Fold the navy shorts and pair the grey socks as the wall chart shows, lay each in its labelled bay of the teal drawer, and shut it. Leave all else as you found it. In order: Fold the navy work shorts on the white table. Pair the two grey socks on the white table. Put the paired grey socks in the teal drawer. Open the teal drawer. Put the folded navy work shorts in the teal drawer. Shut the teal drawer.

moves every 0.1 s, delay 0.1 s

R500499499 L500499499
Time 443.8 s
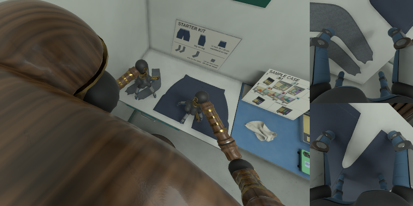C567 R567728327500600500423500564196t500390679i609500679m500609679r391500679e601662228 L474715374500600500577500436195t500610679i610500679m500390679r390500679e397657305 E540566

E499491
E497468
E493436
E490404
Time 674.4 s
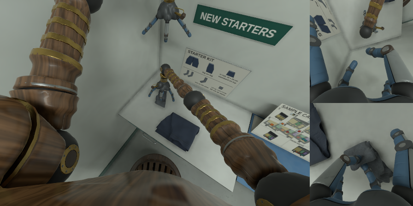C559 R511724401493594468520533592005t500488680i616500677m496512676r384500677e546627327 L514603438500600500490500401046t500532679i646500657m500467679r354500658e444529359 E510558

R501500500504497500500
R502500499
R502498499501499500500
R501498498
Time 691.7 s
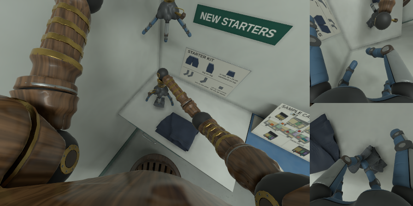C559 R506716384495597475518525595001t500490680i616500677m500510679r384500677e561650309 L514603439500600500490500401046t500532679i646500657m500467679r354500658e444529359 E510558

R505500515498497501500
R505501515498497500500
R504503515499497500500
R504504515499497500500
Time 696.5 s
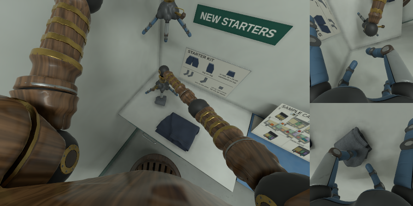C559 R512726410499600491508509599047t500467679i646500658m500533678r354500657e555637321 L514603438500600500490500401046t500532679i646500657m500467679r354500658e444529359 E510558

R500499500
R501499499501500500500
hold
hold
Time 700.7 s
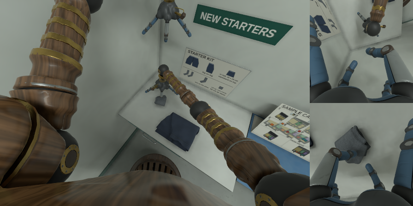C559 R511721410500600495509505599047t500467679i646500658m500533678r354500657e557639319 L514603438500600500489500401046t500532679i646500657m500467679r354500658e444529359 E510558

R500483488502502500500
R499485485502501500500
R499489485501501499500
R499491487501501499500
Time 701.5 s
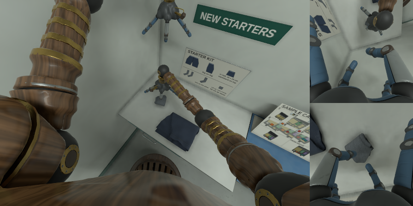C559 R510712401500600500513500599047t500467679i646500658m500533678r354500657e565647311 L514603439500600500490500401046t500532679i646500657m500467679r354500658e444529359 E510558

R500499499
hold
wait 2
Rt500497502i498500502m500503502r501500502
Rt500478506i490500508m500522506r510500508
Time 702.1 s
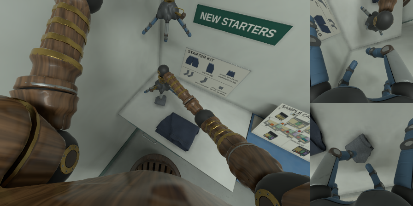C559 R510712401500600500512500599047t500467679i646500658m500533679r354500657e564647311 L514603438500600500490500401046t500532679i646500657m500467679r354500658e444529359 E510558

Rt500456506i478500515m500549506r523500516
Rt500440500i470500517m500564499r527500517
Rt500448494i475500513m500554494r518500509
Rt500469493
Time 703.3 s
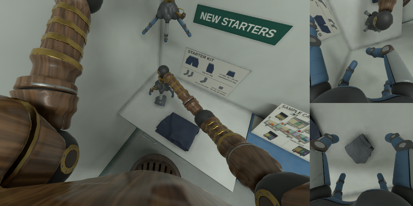C559 R510713401500600500513500599176t500404679i600500679m500599679r401500679e564648311 L514603438500600500490500401046t500532679i646500657m500467679r354500658e444529359 E510558

R501507497500502500500t500504500i490500500m500490500r511500500
R500507497500502500500t500504500i490500500m500490500r511500500
R500507497500502500500t500506500i490500500m500490500r511500500
R501507498500502500500t500507500i491500500m500491500r504500500
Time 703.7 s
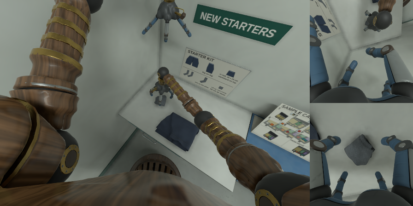C559 R510716400500600500517500599158t500410679i587500679m500587679r415500679e564649310 L514603438500600500490500401046t500532679i646500657m500467679r354500658e444529359 E510558

R501507498500502500500t500508500i497500500m500497500r504500500
R500507497500502500500t500502500r501500500
R500507497501502500500t500504501i488500500m500488500r515500500
R501507497501502500500t500499500i499500500m500499500r501500500
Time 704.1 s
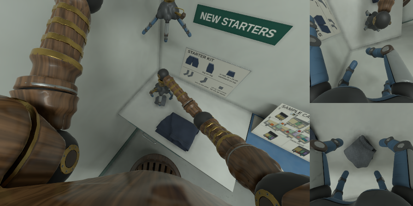C559 R511720400501600500520500598146t500416679i582500679m500582679r420500679e563650309 L514603438500600500490500401046t500532679i646500657m500467679r354500658e444529359 E510558

R501506498500502500500t500502500i500500499m500500499r500500499
R501506498500502500500t500503499r494500499
R500506498500502500500r497500500
R500506497i501500500m500501500
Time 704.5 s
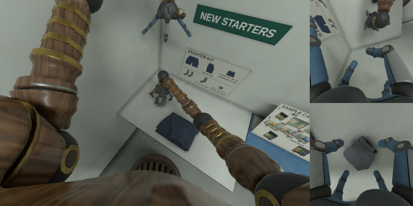C559 R511723399501600500523500597141t500419679i579500679m500579679r422500679e563651308 L514603439500600500490500401046t500532679i646500657m500467679r354500658e444529359 E510558

R500504498501501501500
R501503498
R501502498500501500500
hold
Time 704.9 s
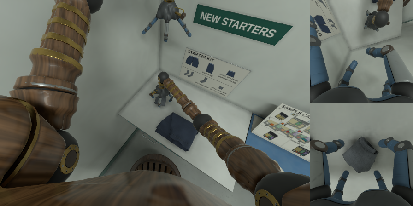C559 R511725399500600501524499597140t500421679i580500679m500580679r420500679e563652307 L514603438500600500490500401046t500532679i646500657m500467679r354500658e444529359 E510558

hold
hold
R500501498t500505500i495500500m500495500r505500500
R500503498
R501504499t500504500i495500500m500495500r505500500
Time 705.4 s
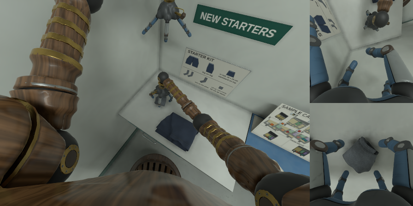C559 R511726399500600500525500597138t500422679i579500679m500579679r421500679e562652307 L514603439500600500490500401046t500532679i646500657m500467679r354500658e444529359 E510558

R501505499t500501500i498500500m500498500r501500500
R500507499t500507500i490500500m500490500r510500500
R500509498t500501500i498500500m500498500r502500500
R500508498t500505500i492500500m500492500r508500500
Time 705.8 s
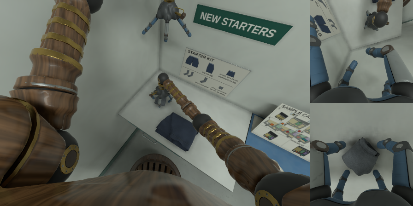C559 R511729399500600500525500597126t500427679i573500679m500573679r427500679e562652307 L514603439500600500490500401046t500532679i646500657m500467679r354500658e444529359 E510558

R501506498t500499500i502500500m500502500r498500500
R501504499t500499500
R500503499i504500500m500504500
R500501499500500500500
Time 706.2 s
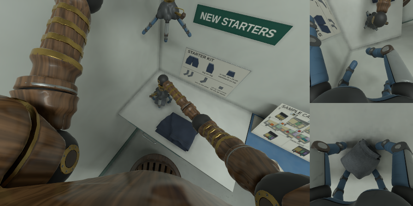C559 R511732398500600500525500597120t500429679i569500679m500569679r430500679e561652307 L514603439500600500490500401046t500532679i646500657m500467679r354500658e444529359 E510558

hold
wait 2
Rt500502500i498500500m500498500r502500500
Rt500508500i492500500m500492500r508500500
Rt500512500i488500500m500488500r512500500
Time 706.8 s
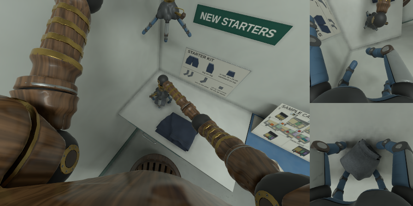C559 R511733399500600500525500597124t500428679i572500679m500572679r428500679e561652307 L514603439500600500490500401046t500532679i646500657m500467679r354500658e444529359 E510558

Rt500512500i488500500m500488500r512500500
Rt500512500i488500500m500488500r512500500
Rt500512500i488500500m500488500r512500500
Rt500512500i488500500m500488500r512500500
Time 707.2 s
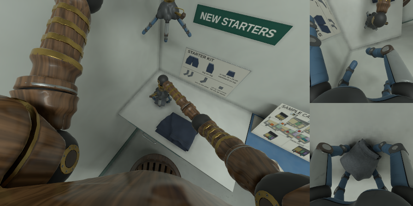C559 R511733399500600500525500597095t500443679i558500679m500558679r442500679e561652307 L514603439500600500490500401046t500532679i646500657m500467679r354500658e444529359 E510558

Rt500512500i488500500m500488500r512500500
R500500499t500512500i488500500m500488500r513500500
Rt500507500i487500500m500488500r512500500
Rt500505500i494500500m500494500r506500500
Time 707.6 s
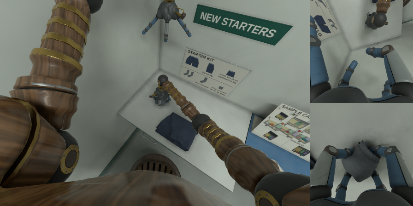C559 R511733399500600500525500597065t500459679i544500679m500544679r457500679e561652307 L514603439500600500490500401046t500532679i646500657m500467679r354500658e444529359 E510558

R501500498t500504500i494500500m500494500r504500500
Rt500511496i486500494m500486494r514500494
Rt500519491i473500487m500473487r528500487
Rt500518492i475500488m500475488r526500488
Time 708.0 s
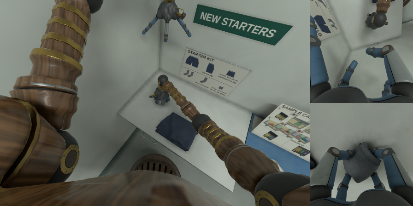C559 R511733399500600500525500597053t500464679i536500679m500536679r464500679e561652307 L514603439500600500490500401046t500532679i646500657m500467679r354500658e444529359 E510558

R500500499t500506498i491500497m500492497r509500497
Rt500500501i500499501m500501502r499500501
Rt500499502i502499502m500504503r497500502
Rt500499502i503499502m500504503r496500503
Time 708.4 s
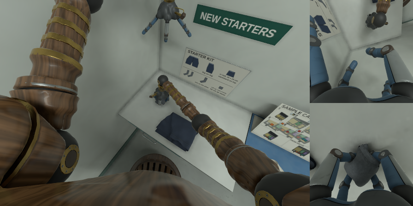C559 R511733399500600500525500597025t500476675i522501674m500520673r480500673e561652307 L514603439500600500490500401046t500532679i646500657m500467679r354500658e444529359 E510558

Rt500499501i503499502m500504502r496500503
Rt500499501m500503502
Ri502499501m500503501r498500501
Ri502499501m500502501r498500501
Rm500502501r498500501
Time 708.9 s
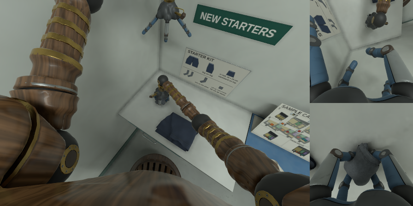C559 R511733399500600500525500597036t500472678i527500677m500527677r474500677e561652307 L514603439500600500490500401046t500532679i646500657m500467679r354500658e444529359 E510558

Rt500499500i502500501
R501500499r499500501
Rm500502501r499500501
hold
Ri502500501
hold
Rr499500500
R500499499
hold
R500500499
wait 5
R500499498
hold
hold
R501500499
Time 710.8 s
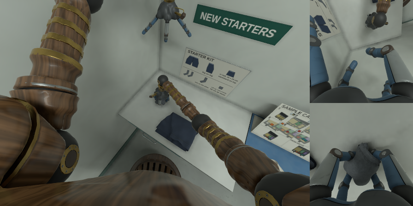C559 R511733399500600500525500597040t500470678i529501678m500530678r471500678e561652307 L514603439500600500489500401046t500532679i646500657m500467679r354500658e444529359 E510558

hold
R500498499
R500496499
R501494499
R501492499
R500489499
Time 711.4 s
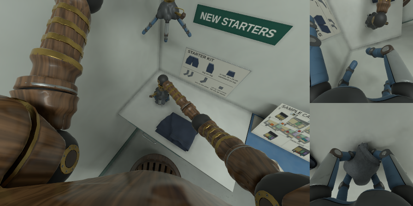C559 R511732399500600500525500597040t500470678i530501678m500530678r471500678e561652307 L514603439500600500490500401046t500532679i646500657m500467679r354500658e444529359 E510558

R500486499
R501485498
R501485498
R501485499
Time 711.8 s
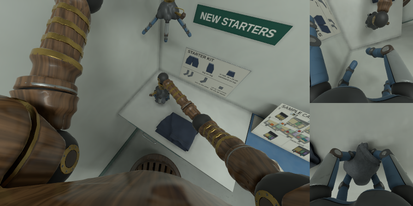C559 R511727399500600500525500597040t500470678i530501678m500530678r471500678e562652307 L514603438500600500490500401046t500532679i646500657m500467679r354500658e444529359 E510558

R500484500
R500485499
R500488498
R500490498
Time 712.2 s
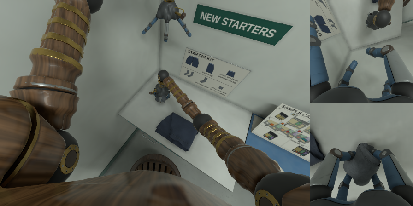C559 R511721399500600500525500597040t500470678i530501678m500530678r471500678e563651307 L514603439500600500490500401046t500532679i646500657m500467679r354500658e444529359 E510558

R500492499
R500495499
hold
hold
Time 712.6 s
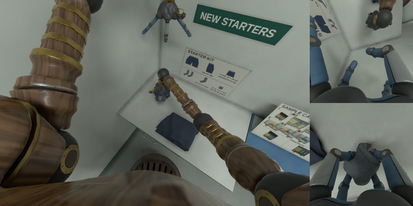C559 R511717399500600500525500597040t500470678i530501678m500530678r471500678e563651307 L514603439500600500490500401046t500532679i646500657m500467679r354500658e444529359 E510558

R501499499
R501496499
R501492498
R502486497
R504480495
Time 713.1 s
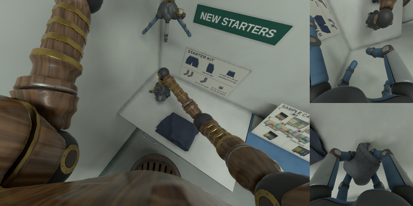C559 R511716398500600500525500597040t500470678i530501678m500530678r471500678e563651307 L514603438500600500490500401046t500532679i646500657m500467679r354500658e444529359 E510558

R505475494
R507472493
R509472492499500500500e509495504
R509476491
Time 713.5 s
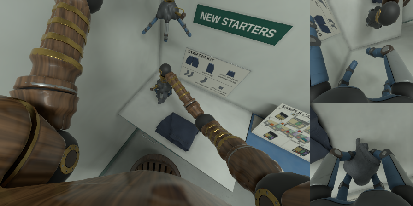C559 R513705396500600501525499597040t500470678i530501678m500530678r471500678e565652307 L514603438500600500489500401046t500532679i646500657m500467679r354500658e444529359 E510558

R510482490
R510487489499501500500
R512489489
R513490488500502500500
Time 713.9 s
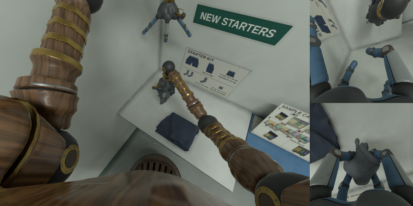C559 R518697392500600500526500597040t500470678i530501678m500530678r471500678e569652305 L514603439500600500490500401046t500532679i646500657m500467679r354500658e444529359 E510558

R514492486
R516493485
R517492485499501499500
R518492484499502499500e515502494
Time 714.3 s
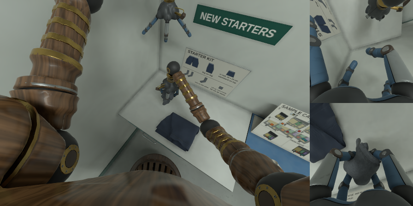C559 R524693386500600500527500596040t500470678i530501678m500530678r471500678e573656300 L514603439500600500490500401046t500532679i646500657m500467679r354500658e444529360 E510558

R519493483500502500500e527498495
R520494482500502500500e534494496
R521495481e534493495
R522495479499501500500e533494493
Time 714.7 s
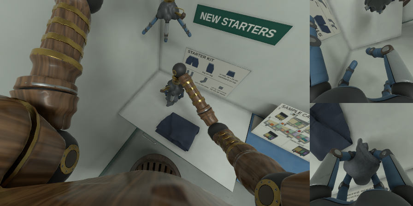C559 R533690379500600501530499595041t500470678i530501678m500530678r471500678e583657296 L514603439500600500490500401046t500532679i646500657m500467679r354500658e444529360 E510558

R523495478499502500500e532494491
R525496478499502500500e532494489
R526497478e530495486
R527497476499502500500e529496484
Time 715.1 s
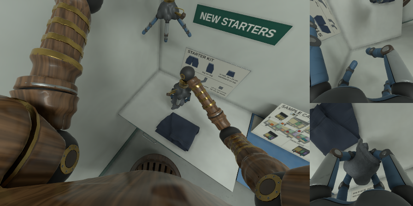C559 R543689370500600501532499595041t500470678i530501678m500530678r471500678e597655290 L514603439500600500490500401046t500532679i646500657m500467679r354500658e444529360 E510558

R525497477e526496484
R522498480499501500500e521497485
R517499484e516497488
R513500488499501500500e512497492
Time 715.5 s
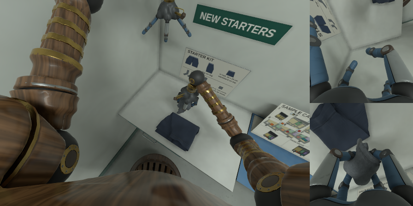C559 R553688361500600501534499594041t500470678i530501678m500530678r471500678e608655281 L513603439500600500490500401046t500532679i646500657m500467679r354500658e444529360 E510558

R508499492e507497497
hold
hold
hold
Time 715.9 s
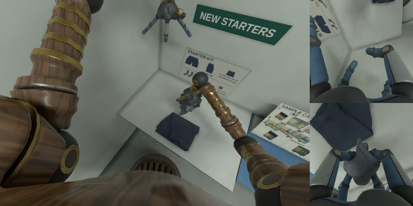C559 R556688358500600500535500594041t500470678i530501678m500530678r471500679e611655277 L513603439500600500490500401046t500532679i646500657m500467679r354500658e444530360 E510558

hold
hold
R498500499
hold
hold
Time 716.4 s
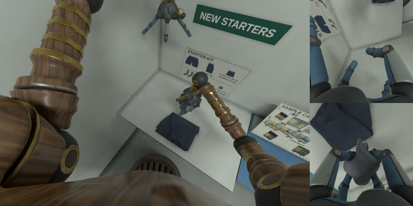C559 R556688358500600500535500594041t500470678i530501678m500530678r471500679e611655278 L513603439500600500490500401046t500532679i646500657m500467679r354500658e444530360 E510558

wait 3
B498500500
B496500499
B494500499
B493500499
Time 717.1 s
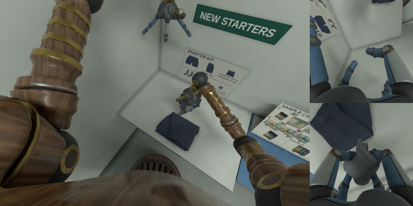C559 R556688358500600500535500594041t500470678i530501678m500530678r471500678e611655277 L513603439500600500490500401046t500532679i646500657m500467679r354500658e444529359 E510558

B493500499
B492500499
B491500499
B490500499
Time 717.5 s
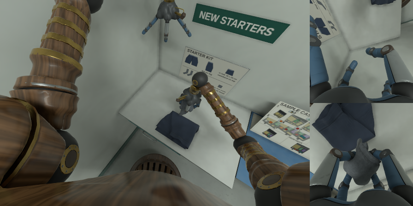C559 R556688358500600500535500594041t500470678i530501678m500530678r471500679e611655278 L513603439500600500490500401046t500532679i646500657m500467679r354500658e444529360 E510558

B490500499
B490500499
B490500499
B490500498
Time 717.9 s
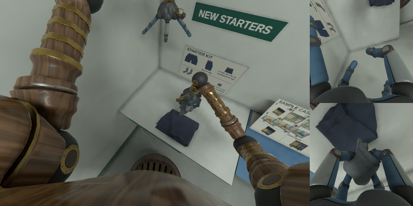C559 R556688358500600500535500594041t500470678i530501678m500530678r471500679e611655278 L513603439500600500489500401046t500532679i646500657m500467679r354500658e444529360 E510558

B491500498
B492500499
B493500500
B494500499
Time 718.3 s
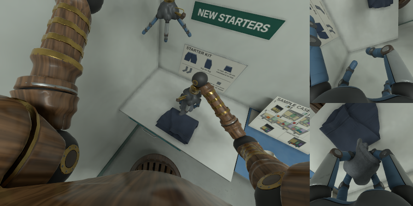C559 R556688358500600500535500594041t500470678i530501678m500530678r471500678e611655277 L514603439500600500490500401046t500532679i646500657m500467679r354500658e444530360 E510558

B495500499
B497500500
B498500500
hold
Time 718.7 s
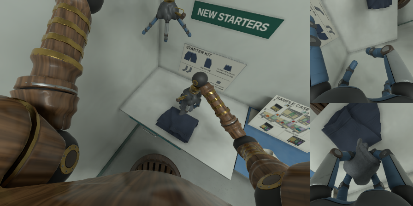C559 R556688358500600500535500594041t500470678i530501678m500530678r471500678e611655278 L514603439500600500490500401046t500532679i646500657m500467679r354500658e444530360 E510558

B499500500
B498500500
B496500499
B494500499
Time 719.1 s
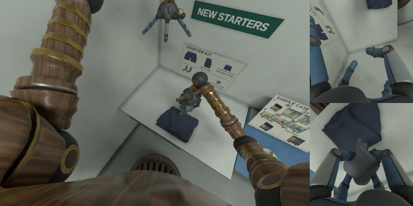C559 R556688358500600500535500594041t500470678i530501678m500530678r471500678e611655277 L513603439500600500490500401046t500532679i646500657m500467679r354500658e444530359 E510558

B493500499
B492500499
B491500499
B490500499
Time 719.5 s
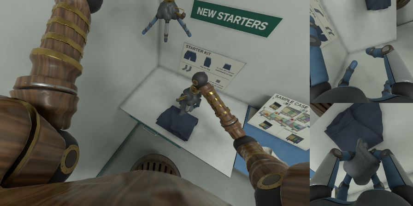C559 R556688358500600500535500594041t500470678i530501678m500530678r471500678e611655278 L513603439500600500489500401046t500532679i646500657m500467679r354500658e443529360 E510558

B490500499
B490500499
B490500499
B491500498
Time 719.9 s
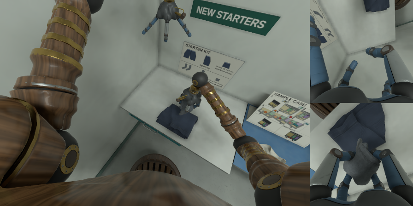C559 R556688358500600500535500594041t500470678i530501678m500530678r471500678e611655278 L513603439500600500490500401046t500532679i646500657m500467679r354500658e444530360 E510558

B491500498
R500499500 B492500499
B493500499
R499499499 B494500499
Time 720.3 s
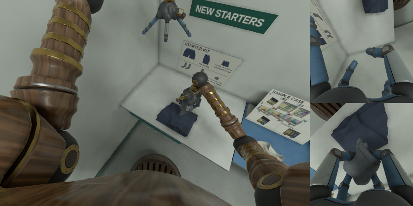C559 R556688358500600500535500594041t500470678i530501678m500530678r471500679e611655278 L513603439500600500490500401046t500532679i646500657m500467679r354500658e444530360 E510558

B495500500
B496500500
hold
hold
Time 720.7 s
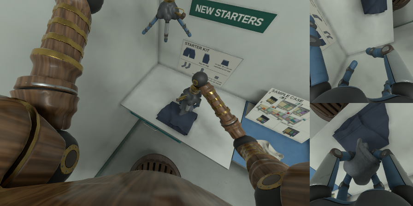C559 R556688359500600500535500594041t500470678i530501678m500530678r471500679e611655278 L513603439500600500490500401046t500532679i646500657m500467679r354500658e444530360 E510558

B499500500
B497500500
B495500499
B494500499
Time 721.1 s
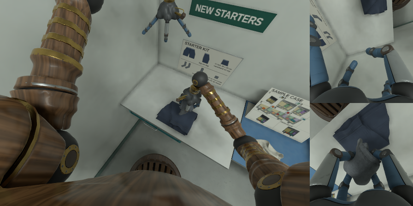C559 R556688358500600500535500594041t500470678i530501678m500530678r471500679e611655277 L513603439500600500490500401046t500532679i646500657m500467679r354500658e444530359 E510558

B493500499
B492500499
B491500499
B490500499
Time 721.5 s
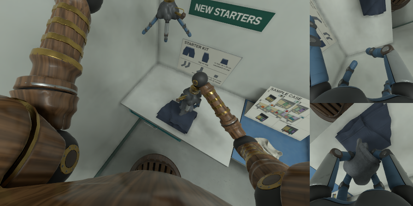C559 R556688358500600500535500594041t500470678i530501678m500530678r471500679e611655278 L513603439500600500489500401046t500532679i646500657m500467679r354500658e444529360 E510558

B490500499
B490500498
B490500498
B491501499
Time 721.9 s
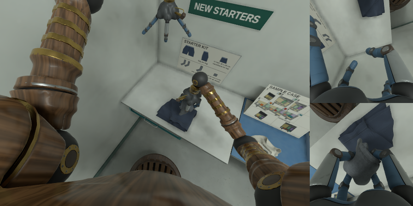C559 R556688358500600500535500594041t500470678i530501678m500530678r471500678e611655278 L513603439500600500490500401046t500532679i646500657m500467679r354500658e444529360 E510558

B492500499
B492500499
B493500499
B494500499
